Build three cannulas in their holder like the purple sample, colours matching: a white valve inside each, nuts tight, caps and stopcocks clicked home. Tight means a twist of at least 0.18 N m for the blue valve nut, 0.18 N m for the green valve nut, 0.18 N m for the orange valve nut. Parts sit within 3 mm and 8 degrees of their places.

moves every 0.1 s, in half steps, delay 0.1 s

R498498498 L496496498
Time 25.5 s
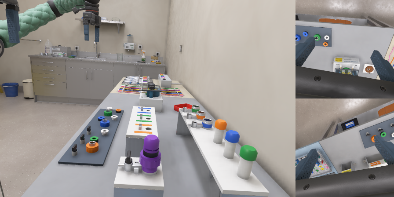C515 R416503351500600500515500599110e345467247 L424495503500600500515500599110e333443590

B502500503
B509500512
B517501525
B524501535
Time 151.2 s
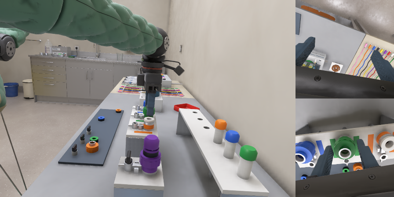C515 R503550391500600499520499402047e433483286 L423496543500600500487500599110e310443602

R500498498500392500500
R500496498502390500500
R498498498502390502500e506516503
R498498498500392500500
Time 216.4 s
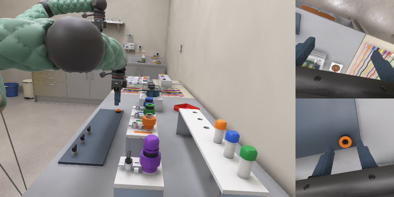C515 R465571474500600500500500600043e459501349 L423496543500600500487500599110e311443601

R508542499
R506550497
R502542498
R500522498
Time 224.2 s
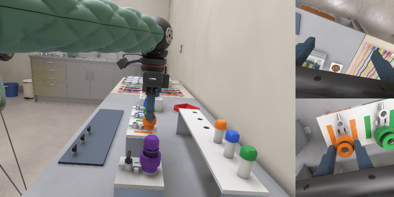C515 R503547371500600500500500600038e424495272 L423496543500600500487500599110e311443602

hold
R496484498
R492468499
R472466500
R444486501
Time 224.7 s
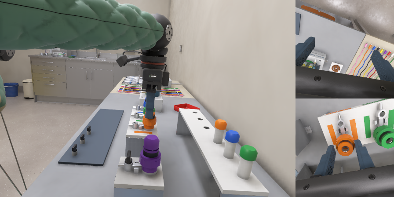C515 R502543371500600500500500600038e423493271 L423496543500600500487500599110e310443602

R416508501
R398522501e469508469
R388532504
R386538504
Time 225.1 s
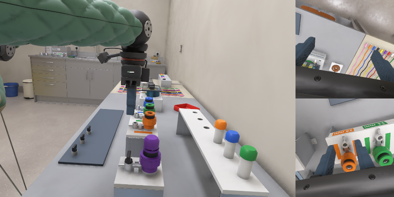C515 R485546371501600500500500600038e416495264 L423496543500600500487500599110e310443602

R386546504
R390550506e474524474
R394554505e476520478
R402556504e481518484
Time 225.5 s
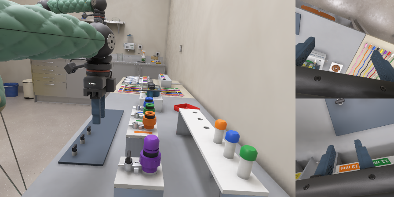C515 R465554373501600500500500600038e410499258 L423496543500600500487500599110e311443602

R418554505
R444542505
R468528503
hold
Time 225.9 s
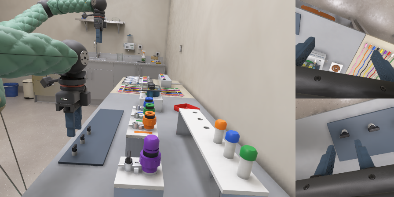C515 R447566374501600500500500600038e406503255 L423496543500600500487500599110e311443601

hold
hold
R498502500
R504520498
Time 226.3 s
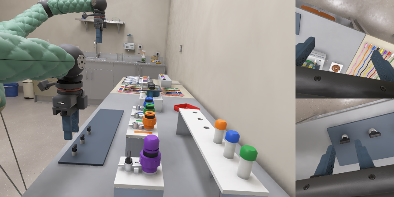C515 R447567374500600500500500600038e406503255 L423496543500600500487500599110e311443602

R510542497
R508548497
R502544500500498502500
R500524498
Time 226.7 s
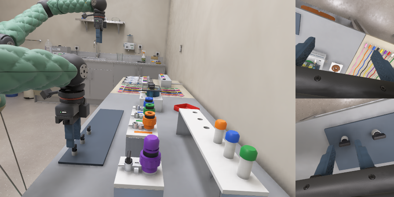C515 R448574374500600500500500600038e407506255 L423496543500600500487500599110e311443601

hold
hold
hold
R498498500500500498462
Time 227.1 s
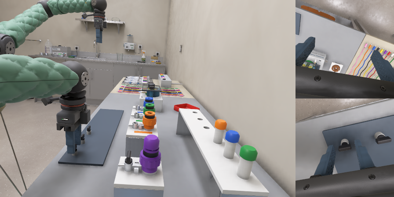C515 R448577374499600500499500600038e407508255 L423496543500600500487500599110e311443602

hold
hold
hold
R498494498
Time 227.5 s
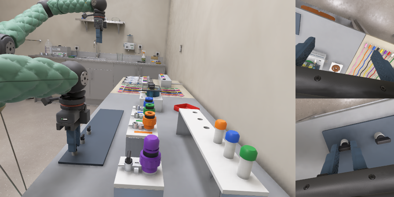C515 R448578374500600500499500600023e407508256 L423496543500600500487500599110e311443602

R500474498
R504454500e504480504
R522440498e509472507
R546434496
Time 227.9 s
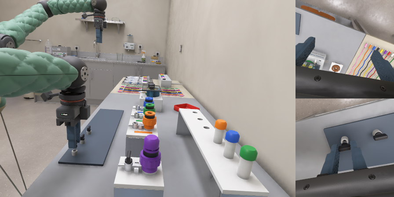C515 R449572374500600500499500600023e407504256 L423496543500600500487500599110e311444601

R568432496
R578434493
R584434495
R586436495e530474527
